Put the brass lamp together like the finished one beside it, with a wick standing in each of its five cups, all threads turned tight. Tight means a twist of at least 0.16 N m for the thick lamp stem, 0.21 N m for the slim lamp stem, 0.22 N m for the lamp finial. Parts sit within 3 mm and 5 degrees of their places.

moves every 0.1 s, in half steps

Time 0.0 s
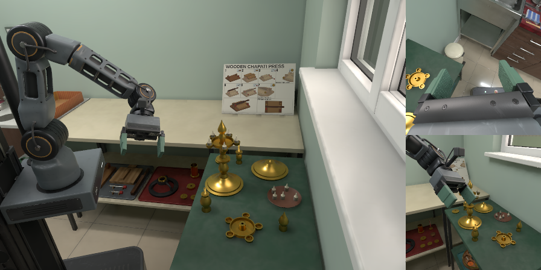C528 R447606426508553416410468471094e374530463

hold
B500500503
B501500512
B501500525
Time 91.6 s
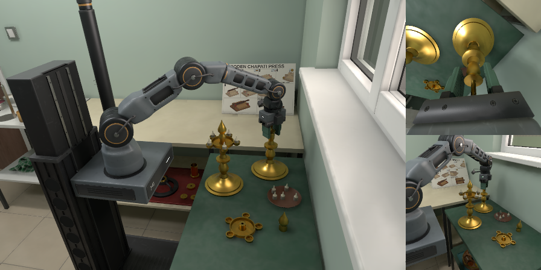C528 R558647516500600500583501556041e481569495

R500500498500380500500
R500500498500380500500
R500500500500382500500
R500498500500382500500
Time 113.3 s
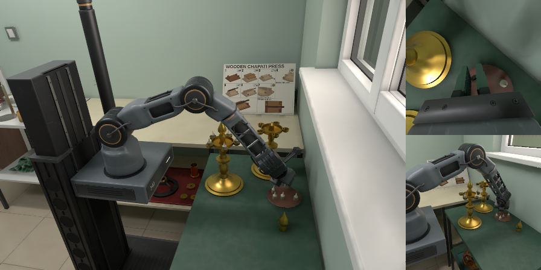C528 R568678481549577542564501423014e486577468

R466412508500496500500
R461404511
R461404515
R462404521502496502500
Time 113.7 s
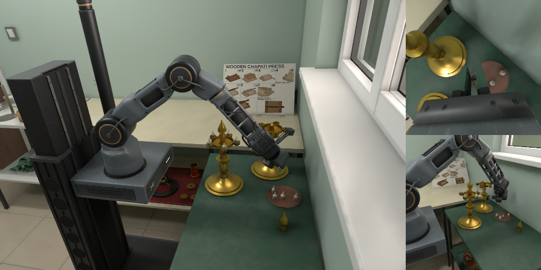C528 R560658483549576542565500424014e476559470

R464406530
R467408539500496500500
R470412552500496500500
R474424564500496500500
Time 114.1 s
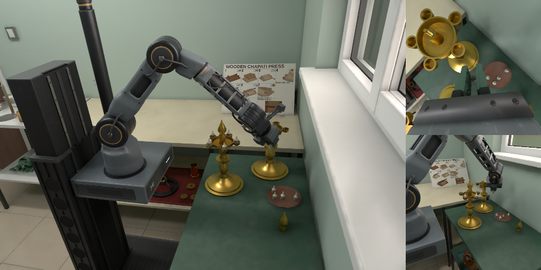C528 R553637492547576544567501426014e463546474

R476438575500494500500
R480460578
R482480574500496500500
R488496557500496500500
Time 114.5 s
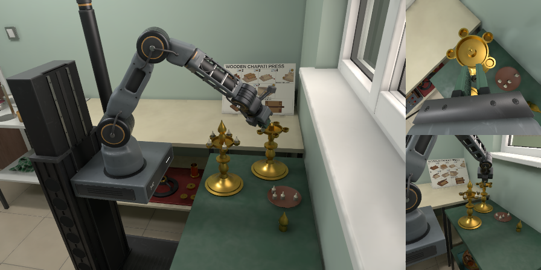C528 R548628508546577545570500428014e456541480

R494506535
R497508516502498500500
R499508504
R500504500
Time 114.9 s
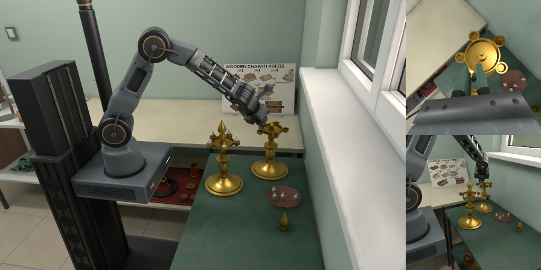C528 R547629513545576546571501429014e457541482

hold
hold
R500514500
R500528498
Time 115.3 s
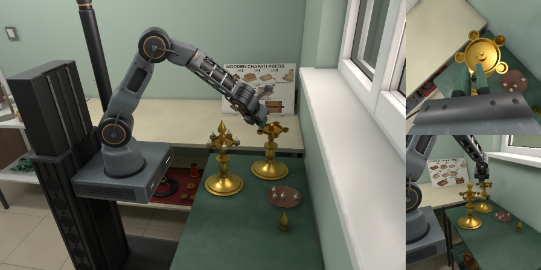C528 R547630513545576546571501429014e457541482

R500524498
R500510500500500500512
hold
hold
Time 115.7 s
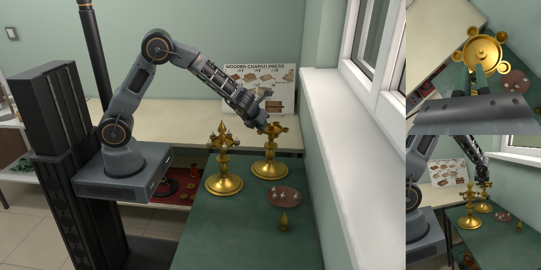C528 R548634513545576546571501429014e459543482

hold
hold
hold
R500498500
R500488500
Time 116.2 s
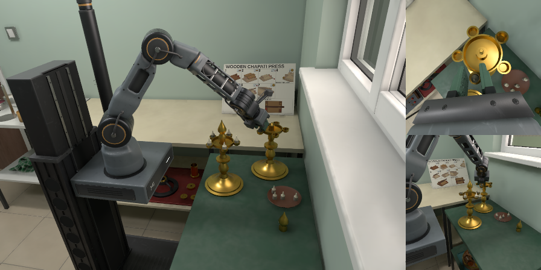C528 R548634513545576546571501429026e459543482

R499476496
R496472479500504500500
R495478458498508500500
R504500434498510500500
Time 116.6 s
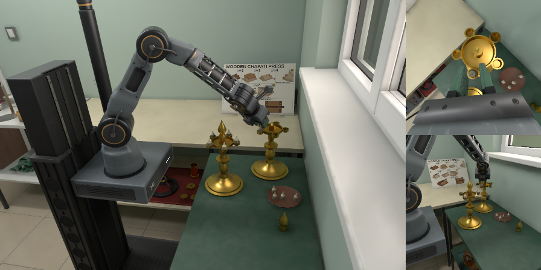C528 R547629508547577544569500427026e455540480

R515524415500510500500
R530544414500508502500
R542556424500508500500
R549566434500508500500
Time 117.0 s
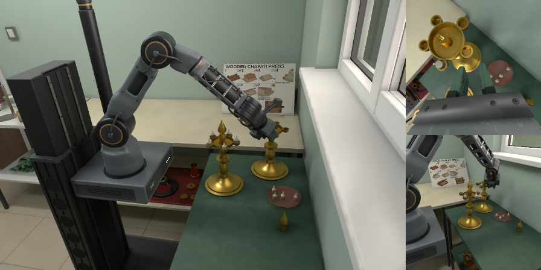C528 R553637491549577541564501423026e462545474

R550568438500506500500
R552570440500506500500
R551572442500506500500
R550574446500506498500
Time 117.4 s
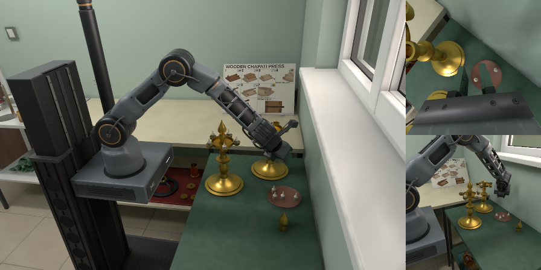C528 R564652478550577539560501420026e475558468

R548574448500508498500
R543570455
R535560464498506500500
R522546478
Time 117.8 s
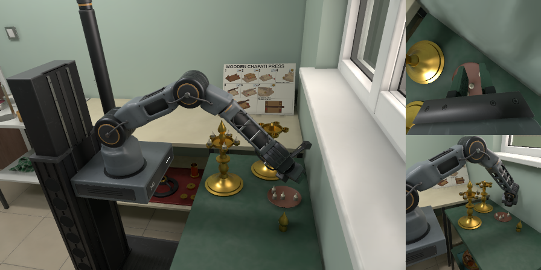C528 R573667468552577537557501418026e484574462

R512534490500504498500
R505520497
R500510498
hold
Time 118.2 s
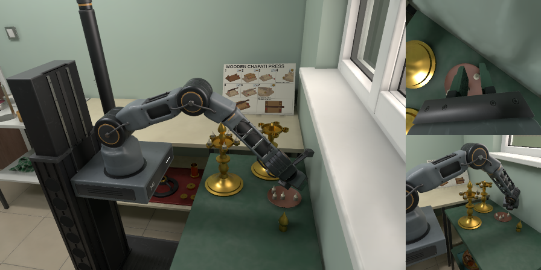C528 R575673466554576536555501417026e486578462

R500502500
hold
hold
R500518500
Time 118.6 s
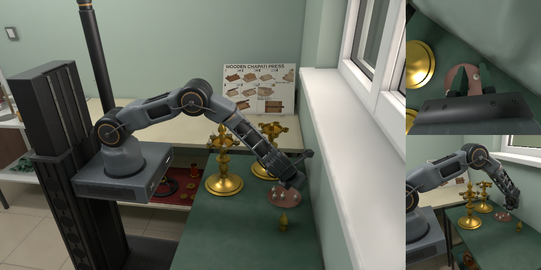C528 R575673466554576536555501417026e486578462

R500536500
R500544500
R500540500
R500526500
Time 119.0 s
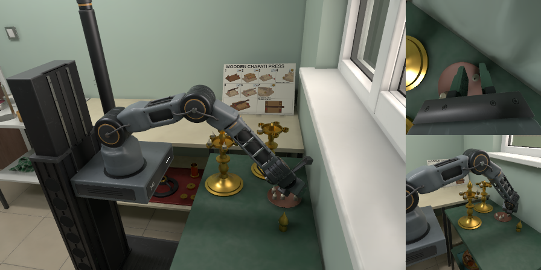C528 R575681466554576536555501417026e488585461

R500512500
hold
R500502500
R500500500500500500486
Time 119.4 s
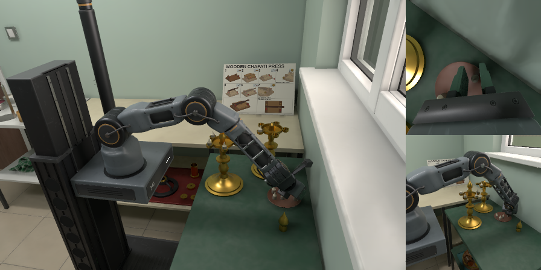C528 R575683466554576536555501417026e488586461

hold
hold
hold
hold
hold
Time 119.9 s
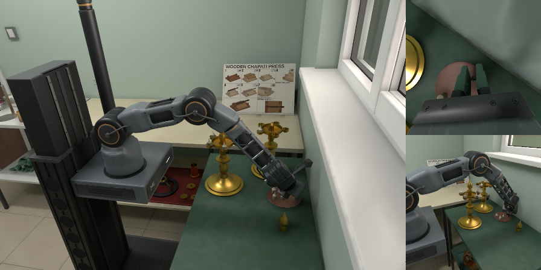C528 R575683466554576536555501417014e488586461

R500496500500500500496
R497476504
R492452511
R481430525500496500500
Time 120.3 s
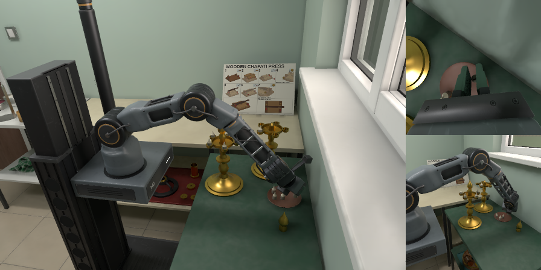C528 R574678467554576536555501417014e487581462

R471416537
R467412547500496502500
R466410551500494502500
R468412551500494500500
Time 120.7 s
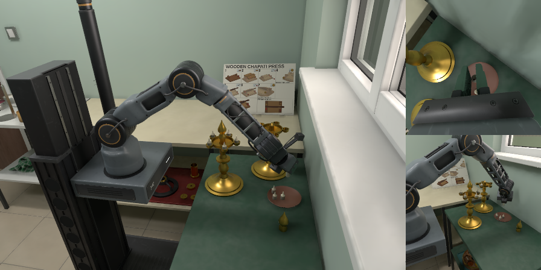C528 R567659477552576538558501419014e479563467

R472410552500494500500
R478410553500494502500
R486412556500494502500
R497414560500492500500
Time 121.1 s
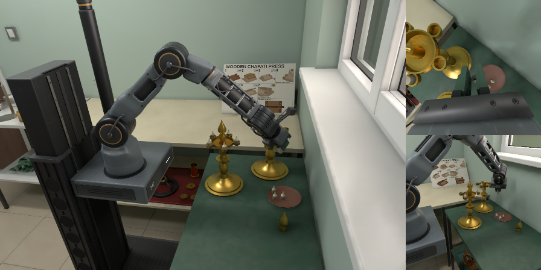C528 R562639488550577539561500421014e469551473

R506418566500492500500
R512432577502492500500
R516450588502492500500
R517476597500492500500
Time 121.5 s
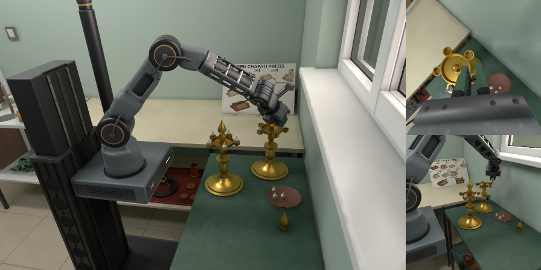C528 R565624505548577543566501425014e465547480

R515500598500492500500
R512514592500494498500
R508520579500496498500
R504520556502496500500
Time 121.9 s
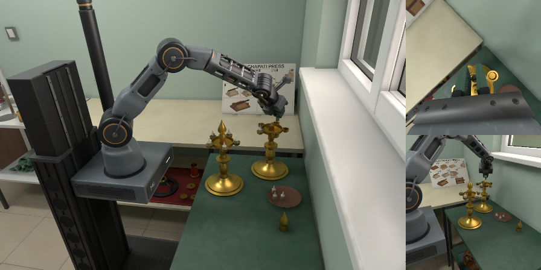C528 R567626523546577544569500428014e469551488

R502518533502496500500
R501512516
R499508506
hold
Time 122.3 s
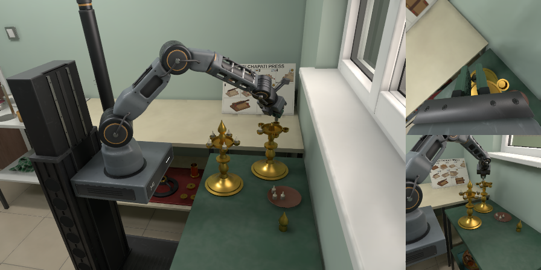C528 R567629530545576546571501429014e470554490

hold
hold
hold
R500516498
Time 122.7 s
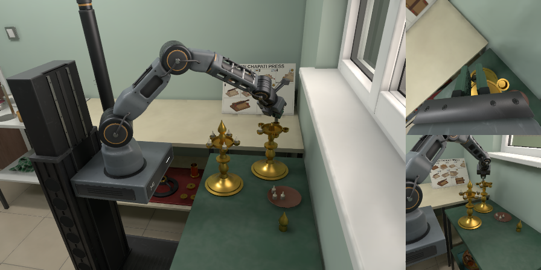C528 R567630530545576546571501429014e470554490

R500528498
R500522500
R500508500500500500512
hold
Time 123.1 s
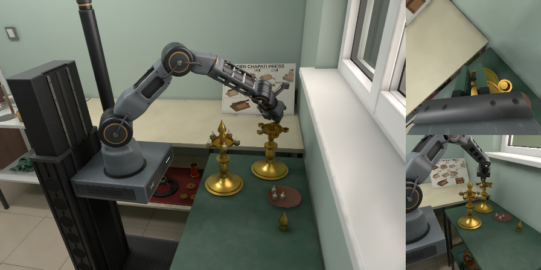C528 R567634530545576546571501429014e472555490

R500502500
hold
hold
hold
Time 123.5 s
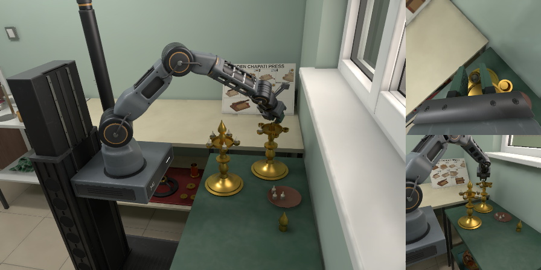C528 R567634530545577546571501429026e472555490

R500498500
R500486500
R498474498
R491466482500506498500
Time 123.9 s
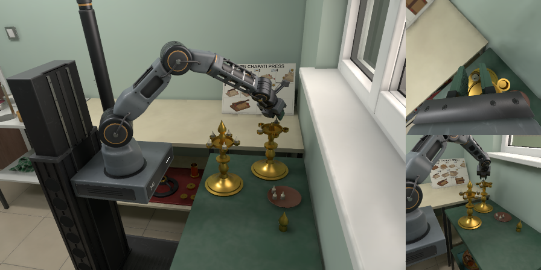C528 R567630529545576546570501429026e471554490

R482466462500512498500
R473470436500516498500
R467478415500518498500
R467496403502520498500
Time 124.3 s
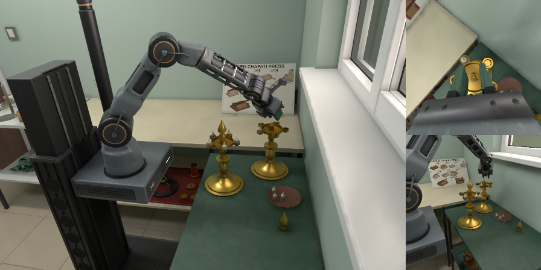C528 R561624514552575540561500421026e463546484

R473518404502518498500
R480540407500516498500
R486554410501516496500
R489564417501514496500
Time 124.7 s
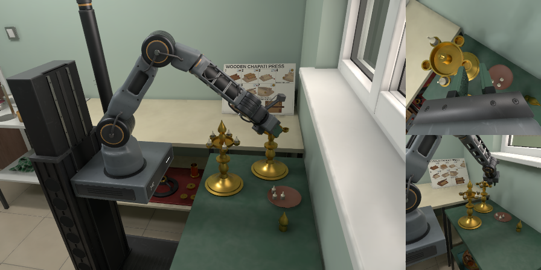C528 R557634494559573534550500414026e460543478

R492572421500514498500
R495578428500514498500
R496582432501514496500
R499586439501516494500
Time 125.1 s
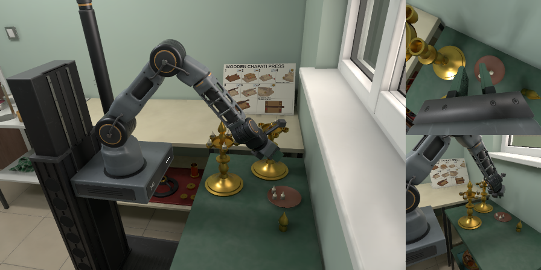C528 R555651478564572528541500409026e467549471

R500586445503516494500
R500580455501516496500
R502572466501514496500
R502554480501510496500
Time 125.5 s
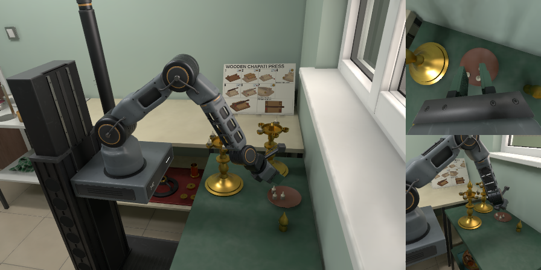C528 R556668469569569522531500405026e476560466

R500536490501508496500
R500520498500504498500
R500512500
hold
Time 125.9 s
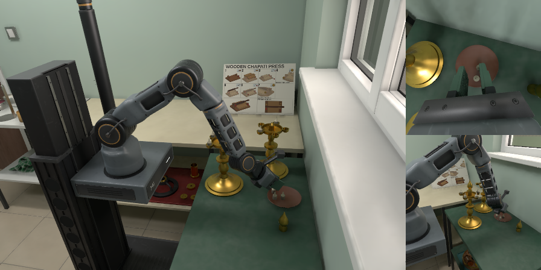C528 R555673469570568521528500404026e479564465

R500500500
hold
hold
R500518500
R500538500
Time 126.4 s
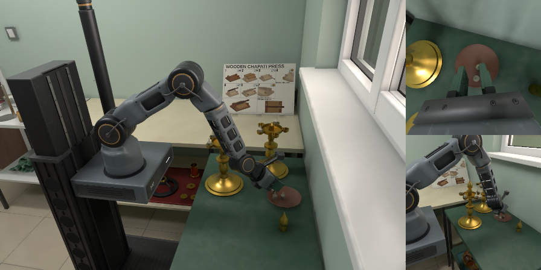C528 R555675469570568521528500404026e480565465

R500546500
R500538500
R500526500
R500512500
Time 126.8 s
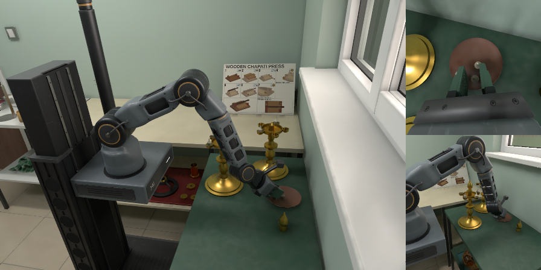C528 R556682469570568521528500404026e483572465

R500504500
hold
hold
R500500500500500500486
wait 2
